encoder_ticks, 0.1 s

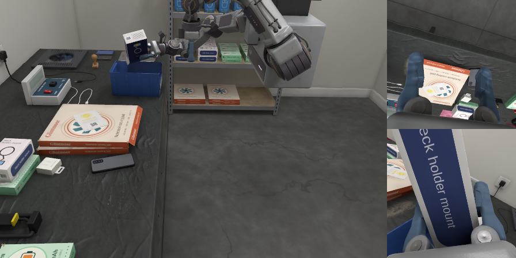R joints 67 56 48 44 -72 -16 85, 524 -407 212, 86 50 7, 37 -73 58, 59. L joints 143 -8 67 93 52 -51 18, 308 -46 326, 0 0 -100, 0 100 0, 72. Torso joints 486. Base. Camera 376 1086 726, -7 -84 -53, -100 6 4
2808,2684,2593,2548,1228,1862,3014,59,3681,1953,2810,3112,2643,1472,2257,72,486,0,0,2048

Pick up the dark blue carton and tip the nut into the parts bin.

2808,2684,2594,2548,1229,1863,3014,57,3680,1953,2810,3112,2643,1472,2257,72,486,0,0,2048
